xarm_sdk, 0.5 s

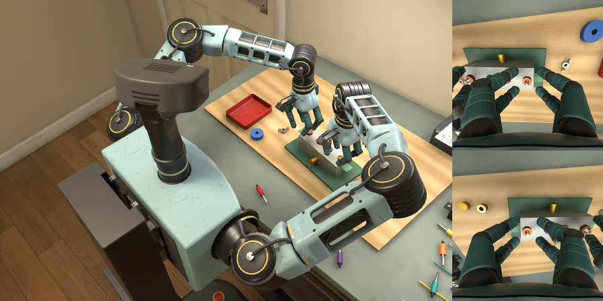R 500 -69 117, 1 8 -100, 7 99 8, 28, tips 19 -22 131, 19 22 131, -19 22 131, -19 -21 131. L 509 69 120, 0 -8 -100, 10 99 -8, 28, tips 19 22 131, 19 -22 131, -19 -22 131, -19 22 131. Base. Camera -168 -531 1033, 37 56 -75, 77 -63 -9
right.set_servo_cartesian([500.0, -69.4, 117.5, 175.5, 0.4, 176.1])
right.set_gripper_position(212)
right.move_thumb(18.5, -22.4, 130.9)
right.move_index(18.6, 21.7, 131.4)
right.move_middle(-18.6, 21.5, 131.2)
right.move_ring(-18.6, -21.5, 131.3)
left.set_servo_cartesian([509.5, 68.5, 119.6, -175.7, 0.2, 174.1])
left.set_gripper_position(210)
left.move_thumb(18.6, 22.2, 131.3)
left.move_index(18.6, -21.6, 131.0)
left.move_middle(-18.6, -21.8, 131.1)
left.move_ring(-18.6, 21.7, 131.0)
base.move(0.0, 0.0, 0.0)

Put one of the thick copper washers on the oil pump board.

right.set_servo_cartesian([499.3, -68.2, 105.5, 175.3, 0.5, 175.2])
right.set_gripper_position(213)
right.move_thumb(18.5, -21.9, 130.8)
right.move_index(18.6, 21.8, 131.3)
right.move_middle(-18.6, 21.5, 131.1)
right.move_ring(-18.6, -21.6, 131.3)
left.set_servo_cartesian([509.9, 64.5, 106.6, -175.1, 0.3, 175.5])
left.move_index(18.6, -22.0, 131.4)
left.move_middle(-18.6, -21.5, 131.0)
left.move_ring(-18.6, 22.0, 131.0)
base.move(0.0, -0.1, 0.0)
